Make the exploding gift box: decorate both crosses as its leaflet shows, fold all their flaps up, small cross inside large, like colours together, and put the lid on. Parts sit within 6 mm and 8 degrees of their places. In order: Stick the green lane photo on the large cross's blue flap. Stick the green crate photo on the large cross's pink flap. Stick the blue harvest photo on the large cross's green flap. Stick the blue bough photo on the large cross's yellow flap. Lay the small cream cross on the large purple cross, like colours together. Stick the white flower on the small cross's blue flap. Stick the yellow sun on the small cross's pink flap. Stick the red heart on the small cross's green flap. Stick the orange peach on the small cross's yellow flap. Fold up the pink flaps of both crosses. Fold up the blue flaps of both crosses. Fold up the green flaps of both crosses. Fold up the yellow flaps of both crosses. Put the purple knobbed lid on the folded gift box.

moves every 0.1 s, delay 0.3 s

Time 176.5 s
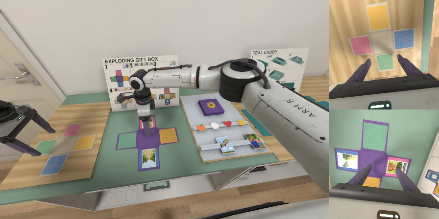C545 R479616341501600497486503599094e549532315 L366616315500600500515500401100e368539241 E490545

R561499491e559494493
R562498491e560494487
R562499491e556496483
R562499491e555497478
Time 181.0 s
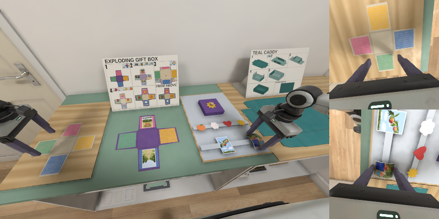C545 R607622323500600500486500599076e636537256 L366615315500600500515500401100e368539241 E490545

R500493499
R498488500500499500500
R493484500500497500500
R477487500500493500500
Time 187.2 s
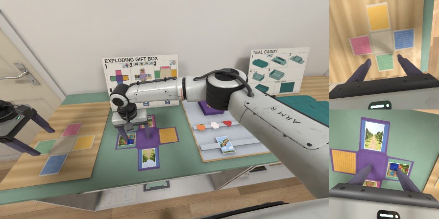C545 R466624327502600501401503485094e536540312 L366615315500600500515500401100e368538241 E490545

R518470498500508500500 L501518500
R535480498501515500500e537484508 L504510500
R550492495500522500500e552486507 L509503501
R559498494500526501500 L518501502500501500500
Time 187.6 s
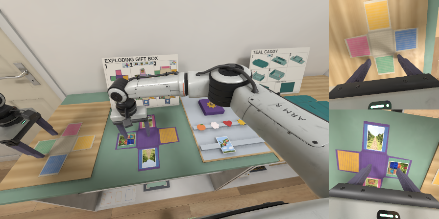C545 R469616327503600501401503489094e542534314 L367622315500600500515500401100e369541242 E490545

R562499494500527501500 L528501504
R562498495499527500500 L532501505
R562498495499527500500e558494488 L534501504
R563498494499528500500 L533501505
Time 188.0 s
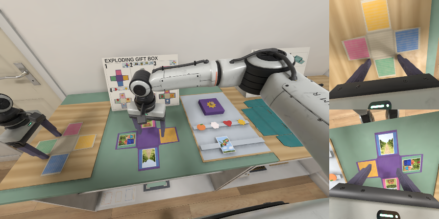C545 R491611325502600502403501523094e567530316 L372623316500600500514500401100e369541243 E490545

R563499493499528500500 L534501504
R563500494500527500500 L532501504
R563500495500527500500 L528501504
R562503494499528500500e550502461 L520501503
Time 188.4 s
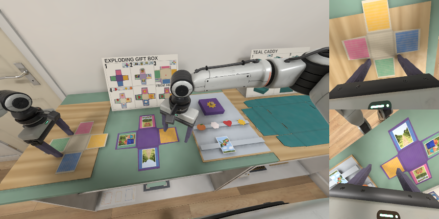C545 R519610323501600501421500561094e594529308 L387623318500600500514500401100e371542247 E490545

R562505494499527500500e546503456 L513500501
R559506495499526500500e540507455 L505492501e500496501
R554506495499524500500e532508457 L505484501e500491502
R540505496500517499500 L517484503
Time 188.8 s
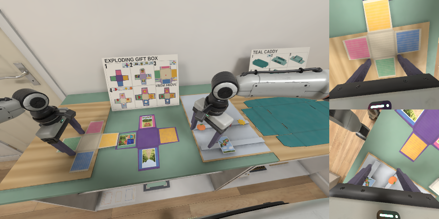C545 R547611320500600501453499588094e618530290 L398624319500600500514500401100e372543250 E490545

R525504497500511499500 L534490505
R512502499 L548493507
L554495508
L544497506
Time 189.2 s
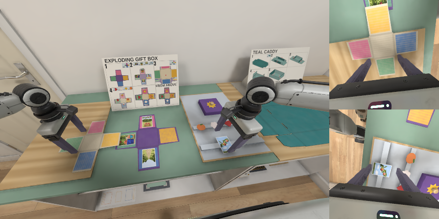C545 R567613319499600501483499599094e629533275 L404618321500600500514500401100e374540254 E490545

L528499503e511498515
L513499502
hold
hold
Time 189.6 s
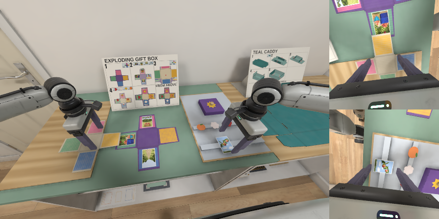C545 R569613318500600501485499599094e629533274 L424616323500600500514500401100e380541264 E490545

hold
R501508500 L500509499
R501516499499501500500 L500518498
R501518499 L500520499500499500500
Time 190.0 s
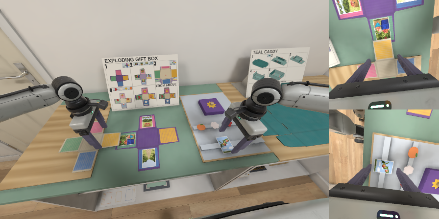C545 R569614318500600501485499599094e629533275 L426616324500600500514500401100e381540264 E490545

R501515499 L500516500
R500509499 L500510499
L500503500
hold
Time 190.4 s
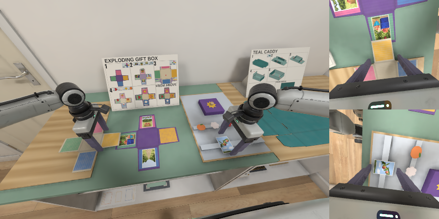C545 R570620318500600499486501599094e629535276 L426623323500600500515500401100e381544264 E490545

hold
R500500500500500500482
hold
hold
hold
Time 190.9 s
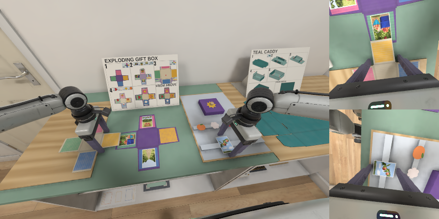C545 R569621318500600500486500599094e628535276 L426624323500600500515500401100e381544264 E490545

hold
hold
hold
hold
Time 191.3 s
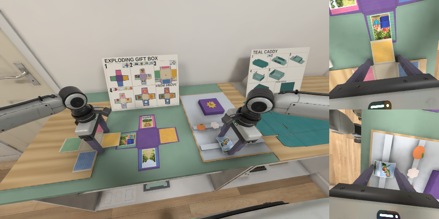C545 R569621318500600500486500599076e628535276 L426624323500600500515500401100e381544264 E490545

hold
R500497500 L500500500500500499470
R500493500
R497487501500502500500
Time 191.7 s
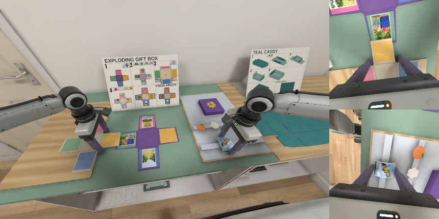C545 R569621318500600500486500599076e628535276 L426624323500600500515500401100e381544264 E490545

R493484502500505500500
R477486505500515500500
R461491509500526500500
R450495512500534500500e466491545
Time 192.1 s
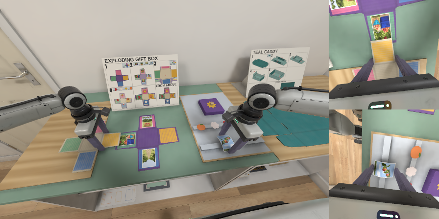C545 R568616318500600500490500599076e628534276 L426624323501600500515500401080e381544264 E490545

R444497513500538500500
R443497514500539500500
R442497513500540501500
R442499513500540501500e451498533
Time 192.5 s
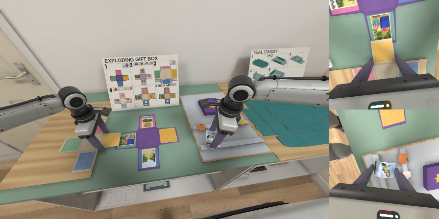C545 R547613323501600500538500593076e614531294 L426624323501600500515500401080e381544264 E490545

R443503513500539501500e450500528
R446508513501538501500e449505523
R451512512501536501500e454507517
R463510509501527501500
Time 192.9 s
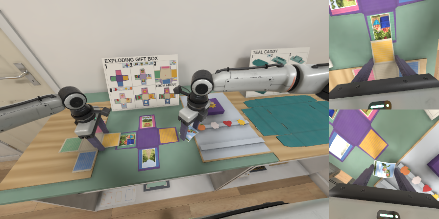C545 R521613329501600499584500554076e592530310 L426624323501600500515500401080e381544264 E490545

R477506506501516501500
R490503503500508501500
hold
hold
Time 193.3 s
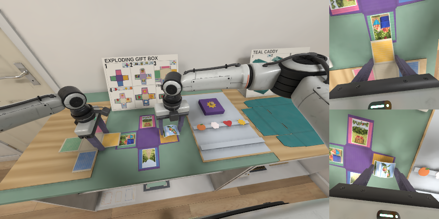C545 R505617332501600500599499516076e575533315 L426624323501600500515500401080e381544264 E490545

hold
hold
R500507500501499500500
R500514500
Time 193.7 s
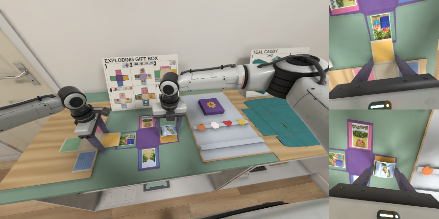C545 R504617333500600499599500514076e575533315 L426624323501600500515500401080e381544264 E490545

R500517500
R500515500
R500508500
hold
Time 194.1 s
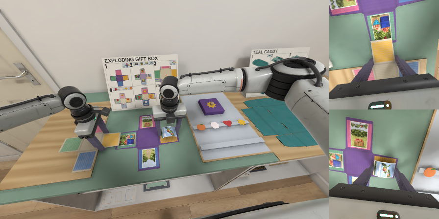C545 R504622333500600500599500515076e574536315 L426624323501600500515500401080e381544264 E490545

hold
R500500500500500500518
hold
hold
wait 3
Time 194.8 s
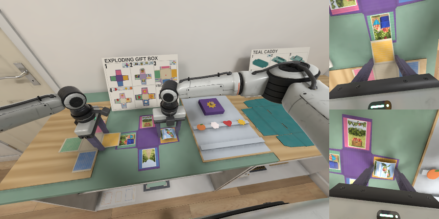C545 R504624333500600500599500515076e574537315 L426624323501600500515500401080e381544264 E490545

R499499500
R494496499
R486493498500500501500
R475495497500500502500e482496503
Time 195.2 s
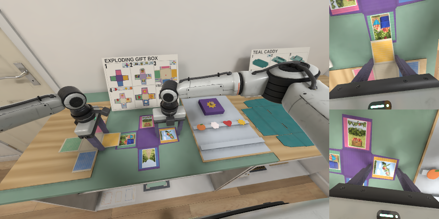C545 R504624333500600500599500515094e574537315 L426624323501600500515500401080e381544264 E490545

R469499496500500503500
R477502496
R489504498
R496505500
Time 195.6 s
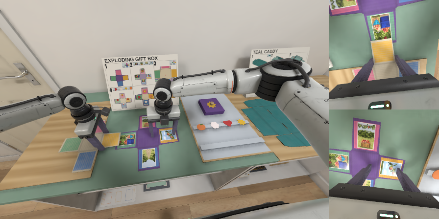C545 R494622331498600500599502515094e567536316 L426624323501600500515500401080e381544264 E490545

R499505500
R500503500
R500502500
hold
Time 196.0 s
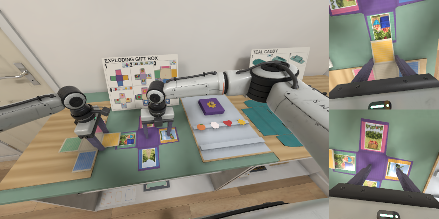C545 R491624331497600500599503514094e564537316 L426624323501600500515500401080e381544264 E490545

hold
R500493500 L500497500
R501483500500501501500 L500494500
R508473501500505501500 L501489500
R518469503500510500500 L504485501
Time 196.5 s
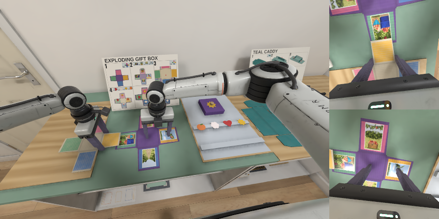C545 R491624331498600500599502514094e564537316 L426624323501600500515500401080e381544264 E490545

R534478506499520500500 L516484502
R550491509498530500500e543491491 L530486503e514492517
R559497511498535499500e547493487 L543490505
R561497512499536499500e548496483 L551494506
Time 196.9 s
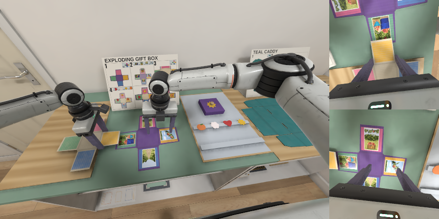C545 R497612332497600501600503502094e574531315 L428619324501600500515500401080e382542265 E490545

R561497511499537499500e546498480 L555497506
R561497511499537499500e542499478 L556496507
R562499511499537499500e540499475 L556498507
R562502512499537499500e535500475 L555501506
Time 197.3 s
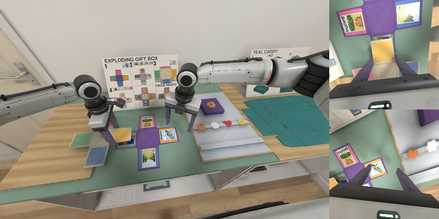C545 R523611337498600500587502450094e595529308 L447615326501600500515500401080e394541277 E490545

R558505511500535499500 L552504506
R553507510500532498500 L546506505501501500500
R540506507500524498500 L534506504
R525503505500515499500 L520504503
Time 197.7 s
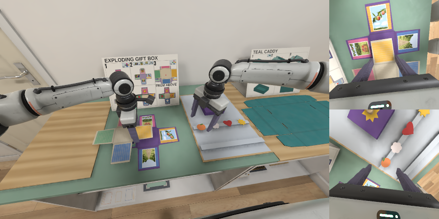C545 R550610342498600500545501411094e612530296 L472614329500600500515500401080e412542288 E490545

R511501502500507500500 L508502501
hold
L500500500
hold
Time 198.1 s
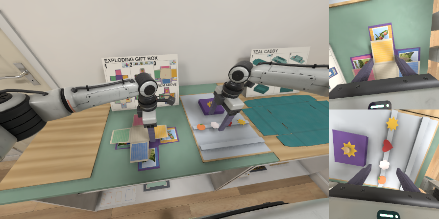C545 R565612345500600501514501401094e617531292 L485617331500600500514500401080e421543291 E490545

R500502500500499499468 L501500500
R500509500 L508502500
R500516500 L515506501500499500500
R500518500499500500500 L516510502
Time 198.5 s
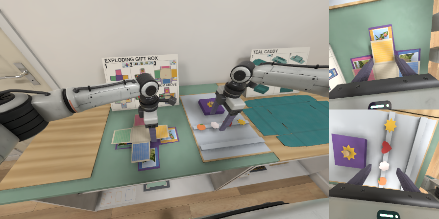C545 R565612345500600501514501401094e617531292 L486617331500600500514500401080e422543291 E490545

R500516501 L513513502
R500510500 L508514500500500500500
L503511500
L500506500
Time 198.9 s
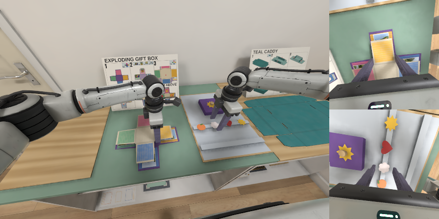C545 R565619345501600500515499401062e615534293 L491620331500600500515500401080e428546292 E490545

hold
hold
hold
R500500500500500500475 L500500500500500500524
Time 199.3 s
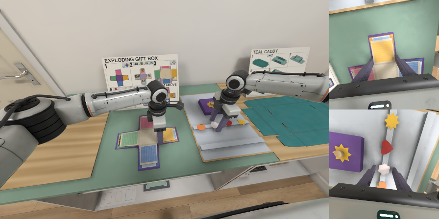C545 R565621345501600500515500401062e615534293 L493624331500600500515500401080e429548292 E490545

hold
hold
hold
hold
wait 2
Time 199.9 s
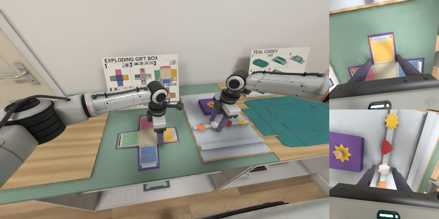C545 R565621345500600500515500401041e615534293 L493624331500600500515500401104e429548292 E490545

R500500500500500500495
R500498500 L500495500e500494501
R500495500 L500487500e498488501
R499491500 L496477500500498500500e495486501
R498486499500499500500 L488468500500494500500
R492485496500491500500 L474472499499487500500
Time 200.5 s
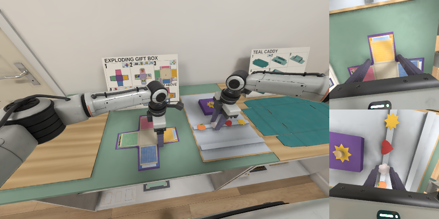C545 R565620345501600500515500401040e616534293 L493622331500600500515500401104e429545292 E490545

R481489492500480500500e495494505 L457485497499479500500
R472494488500471499500e491494509 L445495497500473500500
R468497486500466499500e487496512 L439498497500470500500
R467499485499465500500e485498513 L437498496499469500500
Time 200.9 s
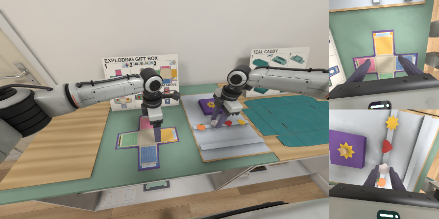C545 R562615344500600500525500403040e615532294 L484611331500600500530500405104e417540290 E490545

R466499485499464501500e486498512 L438497496499468500500
R465499484499464500500e483499514 L438497496499469500500
R465499484500464500500e481497514 L437498496499469500500
R466499485500464500500 L437501496499469501500
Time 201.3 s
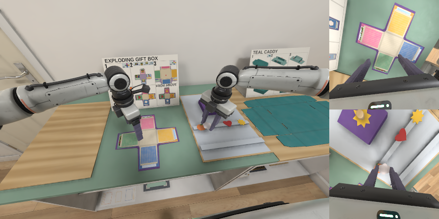C545 R548613337501600500570499429040e609530299 L457609329501600501570500428104e396539279 E490545

R466498485499464500500 L437503497499469501500
R466498485499464501500 L439504497500469500500e476498471
R466499484500463501500 L442506497500471500500
R466499484500463500500 L452506497500476501500
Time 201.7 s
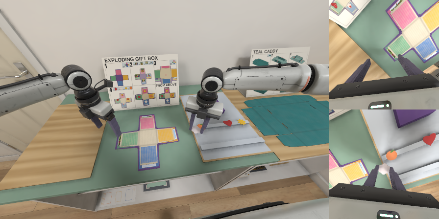C545 R533612330501600500597499477040e599529305 L429609327501600500595499469104e382539266 E490545

R466499485500464500500 L467505498500484501500
R466499485499464500500 L482502500500491501500
R466500485499464500500e470498510 L493501500
R466503485500464501500
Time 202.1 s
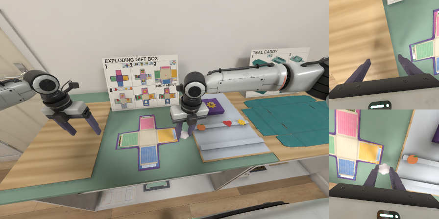C545 R518613323501600500594499534040e588530311 L406612325501600500599499510104e375540256 E490545

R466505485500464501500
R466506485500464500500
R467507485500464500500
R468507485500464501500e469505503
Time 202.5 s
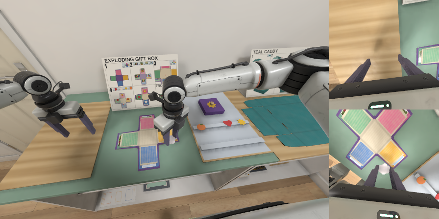C545 R503613316501600500561500579040e573530315 L403612325500600500599500515104e375540255 E490545

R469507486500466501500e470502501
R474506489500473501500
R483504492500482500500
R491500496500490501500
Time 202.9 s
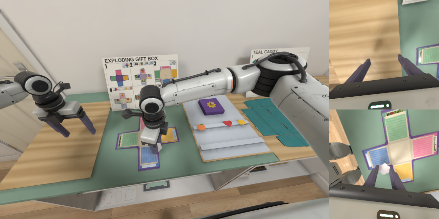C545 R488617309501600499510500599040e558534316 L403614325500600500599500515104e375541256 E490545

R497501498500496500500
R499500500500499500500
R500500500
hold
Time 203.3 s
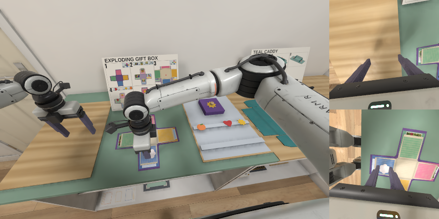C545 R481617306501600500486500599036e553533316 L403612325500600500599500515104e375540256 E490545

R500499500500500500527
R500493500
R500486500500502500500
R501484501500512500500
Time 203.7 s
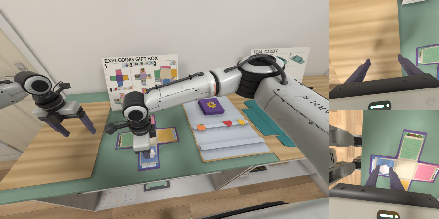C545 R481617306501600500485500599036e553533316 L403612325500600500599500515104e375540256 E490545

R502486501500525500500
R503491501500533500500
R503495501500536500500e503495500
R503496501500537500500e503494500
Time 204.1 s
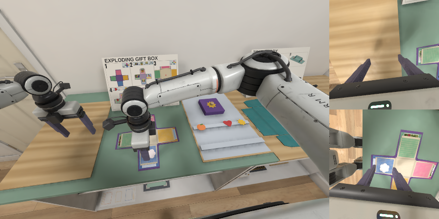C545 R481612307501600500498500600063e554530316 L403612325500600500599500515104e375540256 E490545

R502497501500537500500e501493499
R502498501500537500500
R502499500500537500500
R502501500500537500500
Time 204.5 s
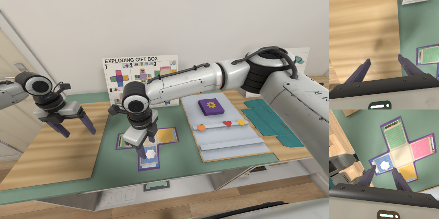C545 R483610307500600500552500586063e556528316 L403613325500600500599500515104e375541256 E490545

R501504500500537500500
R500505501500537500500
R500505501500537500500
R501504500500537500500e500498500
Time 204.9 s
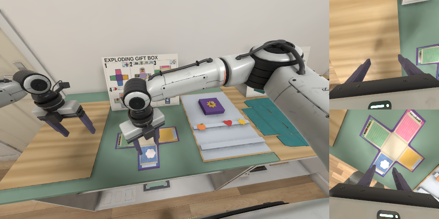C545 R483609307501600500590500544063e556527316 L403611325500600500599500515104e375540256 E490545

R501504500500537500500e500497500
R500504500500537500500e500498500
R500505500500537500500
R500504501501537500500
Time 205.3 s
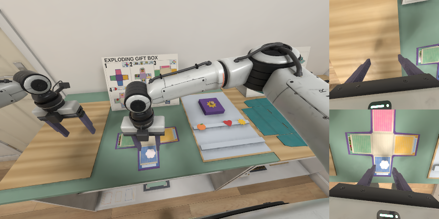C545 R484611307501600500599499488063e556527316 L403612325500600500599500515104e375540256 E490545

R501505500501537501500
R501505500500537501500
R501504500500537500500
R500503500500528500500e500499500
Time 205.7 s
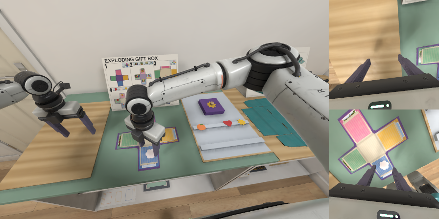C545 R484613307501600500577500436063e556528316 L403612325500600500599500515104e375540256 E490545

R500502500500516500500
R500501499500510500500e496483498
R499502496499507500500e486461493
R498502493498506500500e469435481
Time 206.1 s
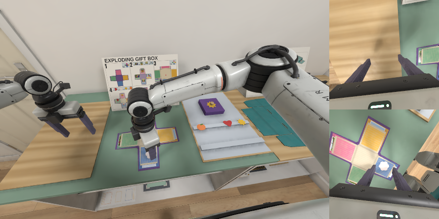C545 R484615307500600500539500408063e556528316 L403612325500600500599500515104e375540256 E490545

R500500502500509500500e463429471
R502498508502511501500e476456477
R501500504501511501500e485478485
R501502500500511500500e482481484
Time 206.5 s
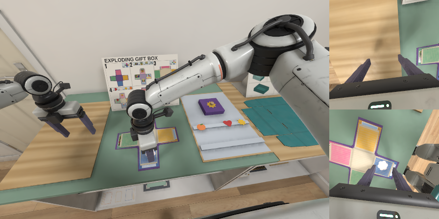C545 R484616306501600499527499404063e544504308 L403612325500600500599500515104e375540255 E490545

R500501500500508500500e483485486
R500500500500504500500
hold
hold
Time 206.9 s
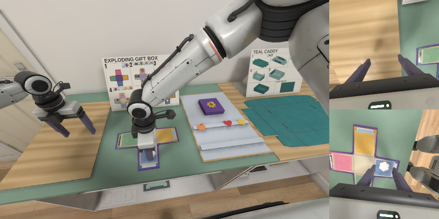C545 R484616307500600500510500401063e537495301 L403612325500600500599500515104e375540255 E490545

hold
R499508499500499500500
R499516499
R499518500e488509501
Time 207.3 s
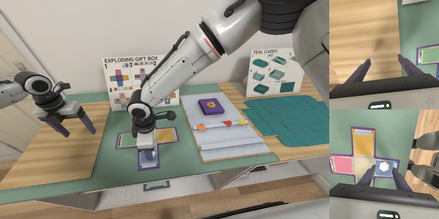C545 R484616308500600500508500400063e537495301 L403612325500600500599500515104e375540255 E490545

R499516500500499500500e489508500
R499509500e494505500
hold
R500500500
